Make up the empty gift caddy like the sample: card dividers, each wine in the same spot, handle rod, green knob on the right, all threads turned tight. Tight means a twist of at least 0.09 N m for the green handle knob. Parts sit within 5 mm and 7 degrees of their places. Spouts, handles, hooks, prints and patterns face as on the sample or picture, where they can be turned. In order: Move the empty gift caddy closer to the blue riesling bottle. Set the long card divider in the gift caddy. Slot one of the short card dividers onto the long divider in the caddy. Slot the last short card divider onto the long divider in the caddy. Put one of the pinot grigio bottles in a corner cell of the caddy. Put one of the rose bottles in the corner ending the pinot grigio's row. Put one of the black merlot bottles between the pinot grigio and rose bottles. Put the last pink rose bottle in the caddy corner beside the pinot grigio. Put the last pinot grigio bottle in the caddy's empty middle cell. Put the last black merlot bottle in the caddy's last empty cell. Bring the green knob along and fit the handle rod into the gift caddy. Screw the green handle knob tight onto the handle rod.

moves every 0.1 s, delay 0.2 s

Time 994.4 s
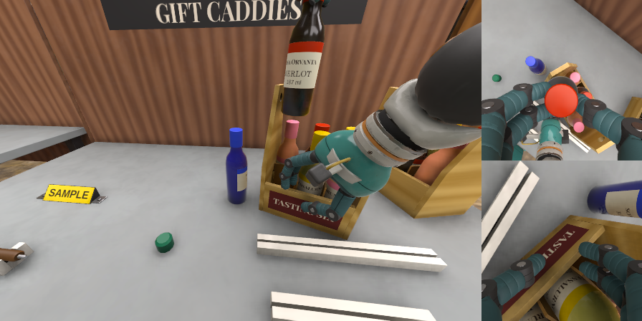C529 R530551312472584546453446570034t500474645i512525646m488525646e612471269 L528479326480593532586501551017t500518644i512482646m488487646e472431277 E502529

R504499493m500500501e504497497
R505499495m500503501e505498496
R506501496e506499495
R507500498e506499495
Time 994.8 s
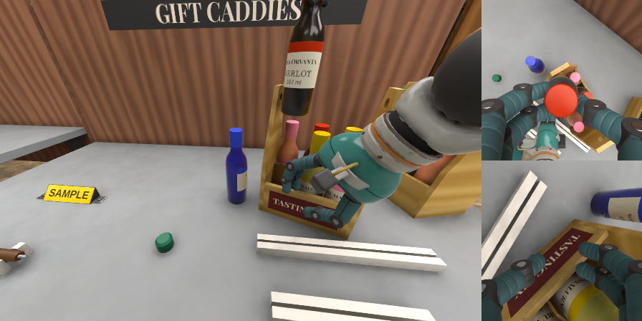C529 R531551309472584546453446570032t500474645i512525646m488523646e614470268 L528479326480593532586501551017t500518644i512482646m488487646e472432277 E502529

R505500500e504499497
R502501503e501499499
R500499505e499498500
R499500504e498499502
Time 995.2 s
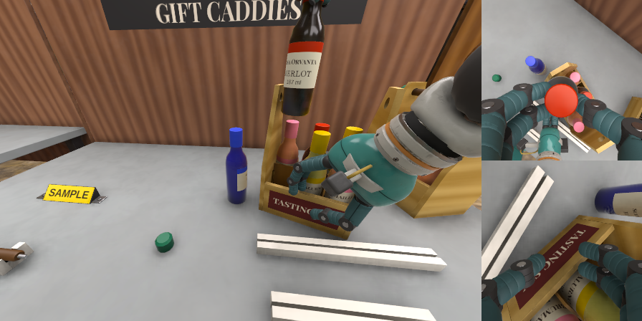C529 R533551308471584546453446570034t500474645i512525646m488525646e616470266 L528479326480593532586502551017t500518644i512482646m488487646e472431277 E502529

R498501503500500500500
R498500503
hold
hold
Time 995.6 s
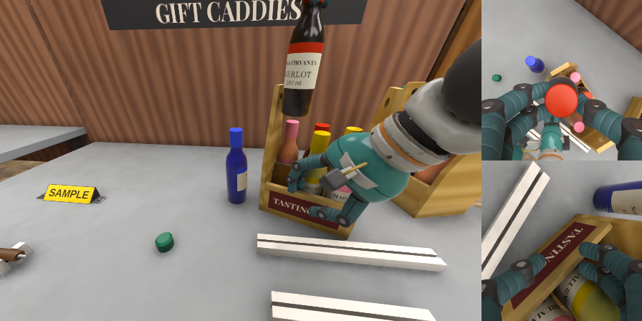C529 R533551310471584546453446570034t500474645i512525646m488525646e615470267 L528479326480593532586502551017t500518644i512482646m488487646e472431277 E502529

R500500500
hold
hold
hold
R499498497
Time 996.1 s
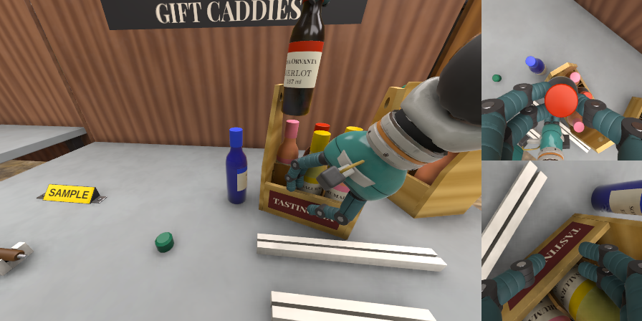C529 R533551310471584546453446570034t500474645i512525646m488525646e615470267 L528479326480593532586501551017t500518644i512482646m488487646e472431277 E502529

R499496494
R498493490
R498489486
R503483485498502500500
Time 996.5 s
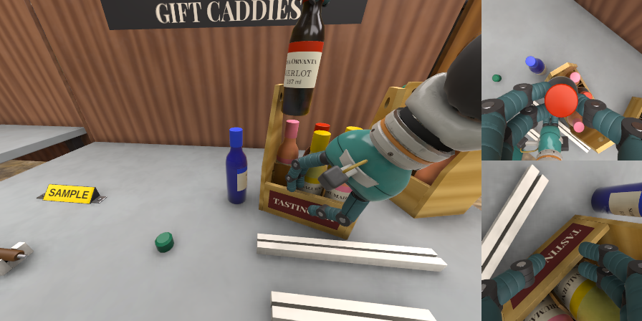C529 R532549308471584546453446570034t500474645i512525646m488525646e615469267 L528479326480593532586501551017t500518644i512482646m488487646e472431277 E502529

R510477485495505501500
R518470486493508501500
R524465487490510501500
R528461489488511501500
